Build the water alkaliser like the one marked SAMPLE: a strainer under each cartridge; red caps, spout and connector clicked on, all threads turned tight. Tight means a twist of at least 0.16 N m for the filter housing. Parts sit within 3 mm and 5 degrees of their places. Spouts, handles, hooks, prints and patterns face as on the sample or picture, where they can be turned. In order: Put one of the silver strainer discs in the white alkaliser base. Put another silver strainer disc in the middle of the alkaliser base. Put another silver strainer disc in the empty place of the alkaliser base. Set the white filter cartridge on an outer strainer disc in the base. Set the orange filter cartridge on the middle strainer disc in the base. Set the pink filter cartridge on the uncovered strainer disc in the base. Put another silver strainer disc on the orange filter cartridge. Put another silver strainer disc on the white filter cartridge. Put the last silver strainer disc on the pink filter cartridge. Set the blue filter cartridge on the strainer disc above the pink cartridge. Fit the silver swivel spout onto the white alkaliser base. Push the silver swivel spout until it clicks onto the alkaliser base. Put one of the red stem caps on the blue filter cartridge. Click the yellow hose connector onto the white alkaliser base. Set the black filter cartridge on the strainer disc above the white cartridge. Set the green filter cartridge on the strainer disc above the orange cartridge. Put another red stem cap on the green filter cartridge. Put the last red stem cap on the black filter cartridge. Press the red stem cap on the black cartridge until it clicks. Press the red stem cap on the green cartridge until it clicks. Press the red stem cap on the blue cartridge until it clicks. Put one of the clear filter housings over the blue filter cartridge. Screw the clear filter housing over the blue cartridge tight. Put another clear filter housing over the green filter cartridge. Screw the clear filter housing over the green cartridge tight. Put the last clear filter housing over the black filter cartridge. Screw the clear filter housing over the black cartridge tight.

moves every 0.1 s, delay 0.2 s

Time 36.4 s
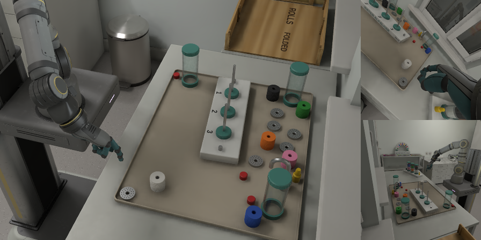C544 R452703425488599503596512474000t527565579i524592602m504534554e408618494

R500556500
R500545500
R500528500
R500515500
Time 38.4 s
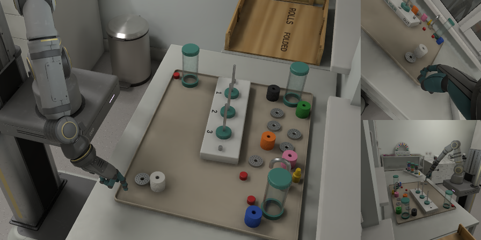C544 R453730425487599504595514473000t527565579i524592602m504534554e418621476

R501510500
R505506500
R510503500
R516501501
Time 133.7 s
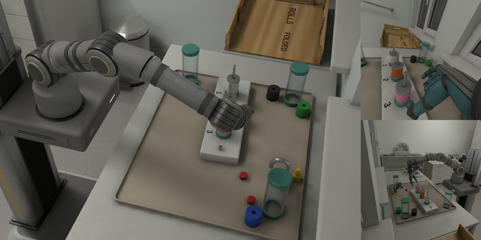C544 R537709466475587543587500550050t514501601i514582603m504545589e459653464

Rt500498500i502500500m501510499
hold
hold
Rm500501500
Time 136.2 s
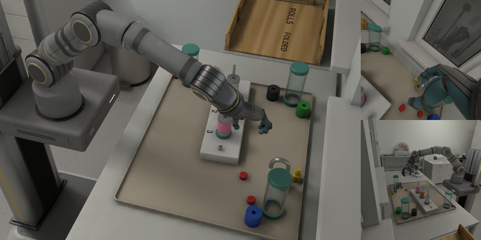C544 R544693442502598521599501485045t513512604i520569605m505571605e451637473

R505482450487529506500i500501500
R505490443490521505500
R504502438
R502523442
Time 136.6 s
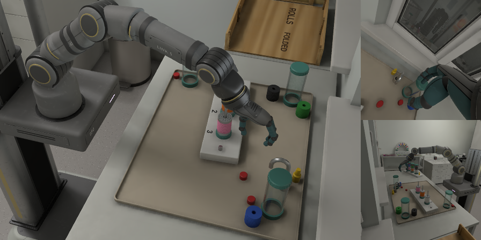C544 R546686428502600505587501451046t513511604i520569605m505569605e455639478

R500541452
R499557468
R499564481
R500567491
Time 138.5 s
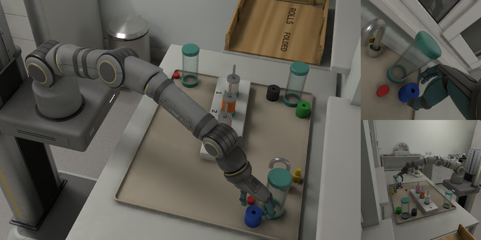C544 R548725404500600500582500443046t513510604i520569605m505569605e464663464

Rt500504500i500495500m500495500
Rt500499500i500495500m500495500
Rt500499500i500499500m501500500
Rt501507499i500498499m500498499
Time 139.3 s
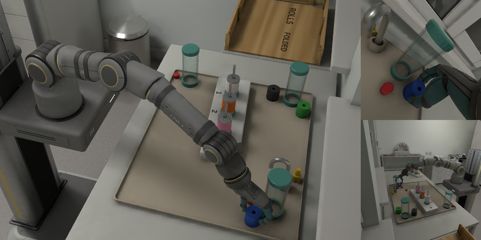C544 R548730404500600500582500443034t513516604i520562605m505562605e465665464

R500480500i499491498
R500463500
R500448500
R500437500
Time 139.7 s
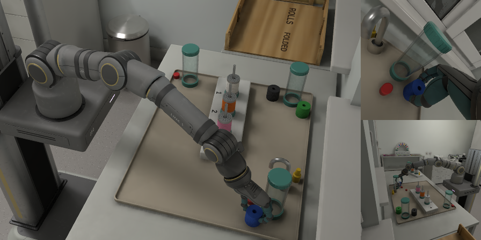C544 R548728404500600500582500442033t513516604i520562606m505562605e465665465

R500432500
R499434502
R498440506
R496450520
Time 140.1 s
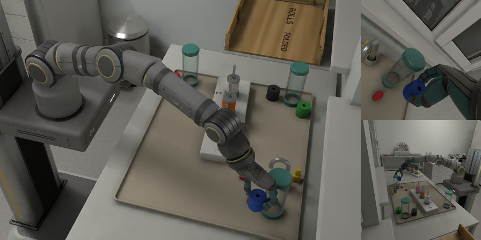C544 R548710404500600500582500443033t513516604i520561605m505561605e463660465

R493459536
R490470553
R487478563
R486486568
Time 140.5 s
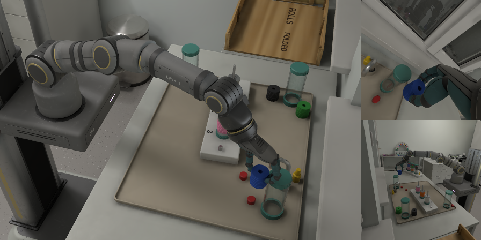C544 R547692409500600500582500442033t513516604i520561605m505561605e461652468

R485491569
R485495569
R485498569
R486500569
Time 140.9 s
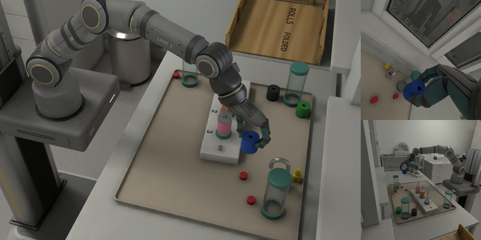C544 R543686431500600499582499443033t513516604i520561605m505561605e453635485

R486503569
R487505566
R488508561
R490510549
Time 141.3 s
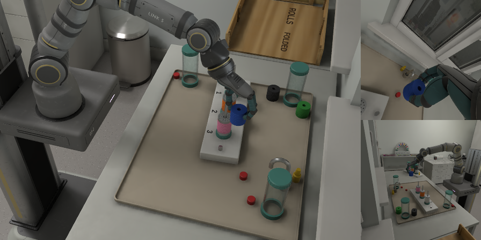C544 R537686453500600499582499442033t513516604i520561605m505561605e443627496

R493512535
R496509520
hold
hold
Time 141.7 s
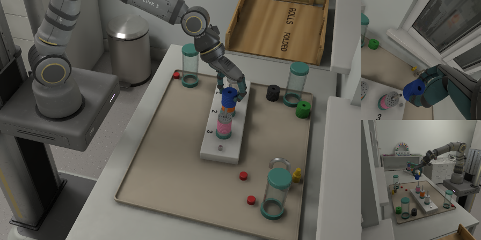C544 R534689471500600500582500442033t513516604i520561605m505561605e436624502

hold
hold
R500502499
R500506499
R500509499e503503505
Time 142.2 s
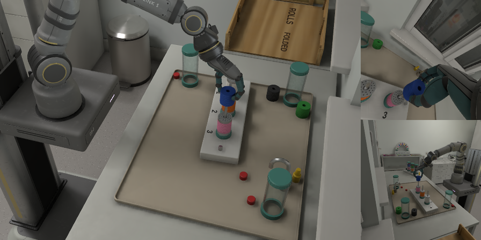C544 R533690473500600500582500442033t513516604i520561605m505561605e436624503

R500510499
R500511500
R499512499
R499519499
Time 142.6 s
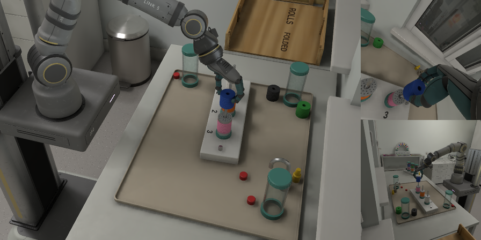C544 R533693473500600500582500443033t513516604i520561605m505561605e437624504

R500525499t501513498i499494499m500494499
R500528499t500504500i500498500m500498500
R500525499t500499500i500501500m500501500
R500517499t500499500i500501500m500501500
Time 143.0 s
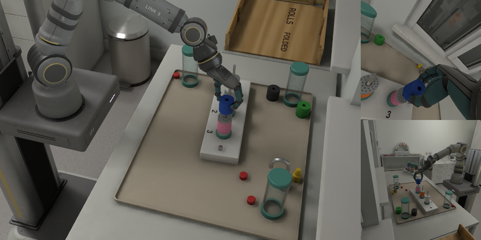C544 R533700473500600500582500442033t513516605i520561605m506561605e438625505

Rt500499500i500502500m500502500
Rt500498500i500503500m500503500
Rt500495500i500506500m500506500
hold
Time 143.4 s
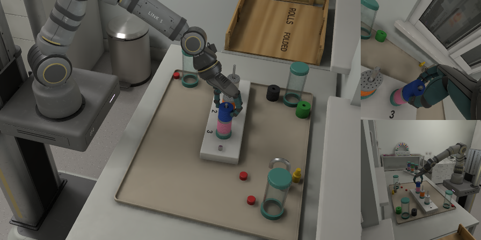C544 R533705473500600500582500443037t512513605i520563605m506563605e441627506

Rt500497500
R500499499
R500492499
R500482499500501500500t500503500i500498500m500497500
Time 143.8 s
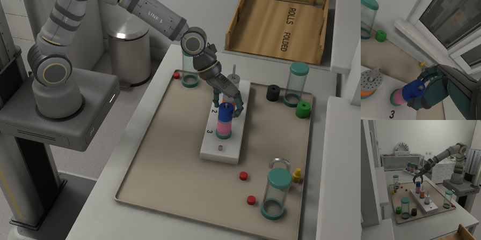C544 R533705473500600500582500443047t512509605i520569605m506569605e441627506

R502471497499502499500t500506500i500495500m500495500
R506465493498504497500m500495500
R516470482495508494500t500505500i500495500m500495500
R527480469492512490500t500502500i500499500m500499500
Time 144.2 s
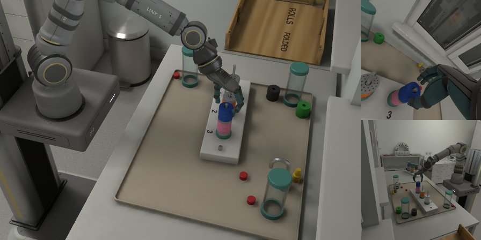C544 R533699473500600499581499441041t512512605i520566605m506566606e439626505

R536494459489516488500t501507499i499496500m500496499
R541504454487519486500t500501500i500499500m500499500
R543511452486519487500t501507499i500496500m500496499
R543516452486518488500t500499500i501500500m500501500
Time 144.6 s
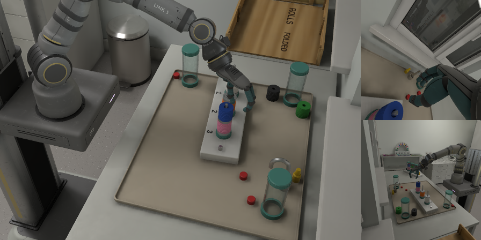C544 R544693461511599488569483430031t513518604i520562605m506561605e447632509

R544520451489512491500m500501500
R543523452493507495500i500501500
R541526453
R538528455499501499500
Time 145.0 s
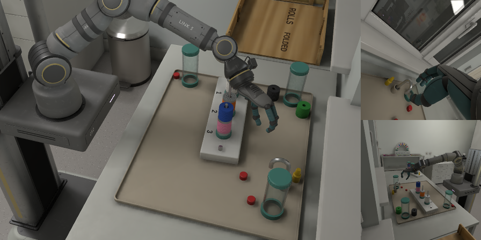C544 R557698448518595474555468423030t513518604i521561605m506562605e460644511

R530528463
R522525473
R512518484
hold
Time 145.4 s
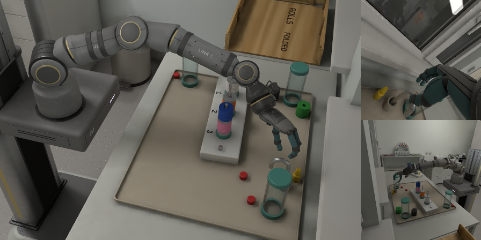C544 R570707433518594472553466423032t513517604i520562605m506562605e472664494

hold
hold
hold
R500506500
R501513500t500503500i500497500m500498500
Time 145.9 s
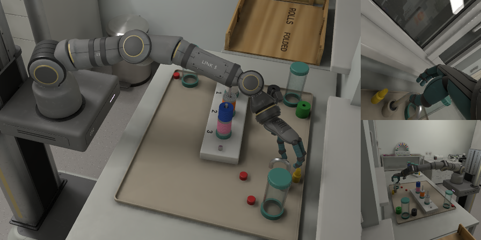C544 R572710431519594472554466423032t513517604i520562605m506562605e473667491

R501521500t500505500i500495500m500495500
R500524500i500495500
R500524500t500504500i500495500m500495500
R500521500t500504500i500495500m500495500
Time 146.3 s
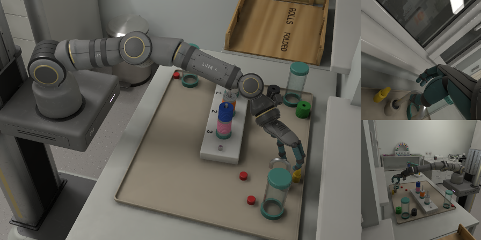C544 R572713432519594472553466423028t513519604i520559605m506560605e474669491

R500514500t500504500i500495500m500495500
Rt500504500i500494500m500495500
Rt500504500i500494500m500495500
Rt500504500i500494500m500495500
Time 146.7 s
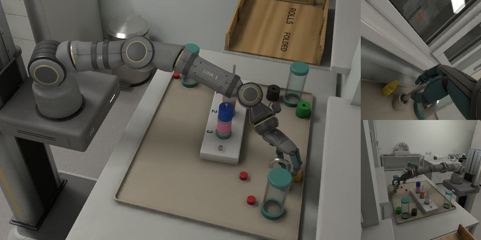C544 R572720432519594472553466423017t513524604i520553605m506554605e474673491

Rt499504500i500494500m500495500
Rt499500500i500494500m500495500
Rt500503499i499498499m500498499
R499500499t501510497i498497498m499496498
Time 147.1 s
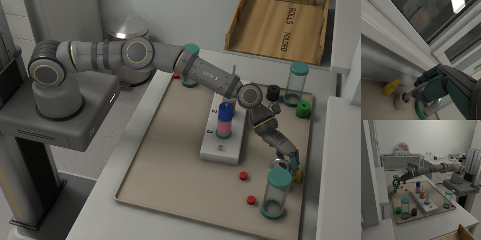C544 R572721432519594472554466423007t513528605i521546606m506549606e474673491

Rt502517494i498495497m499495496
Rt502517494m499493496
Rt501514496m500493497
Rt500510497i499495498m500494497
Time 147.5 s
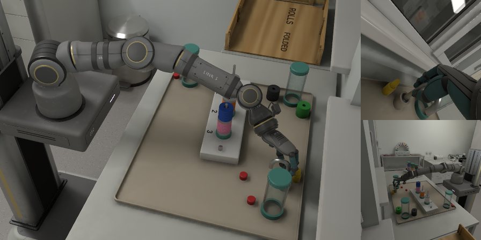C544 R572721432519594472554466423005t513529604i520545605m505548605e474673491

hold
hold
R500491499
R500481499
